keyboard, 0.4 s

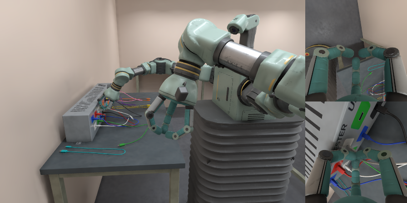R -299 380 1069, -52 85 2, 85 52 -1, 0, tips 0 -7 133, 7 2 134, -6 2 134. L 22 217 420, -35 93 -14, -85 -38 -36, 12, tips 0 14 132, 12 -7 132, -12 -7 133. Base. Camera 487, 0 30 95, 100 2 0

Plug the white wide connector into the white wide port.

R> a11 r2 j3 z21 L> d1
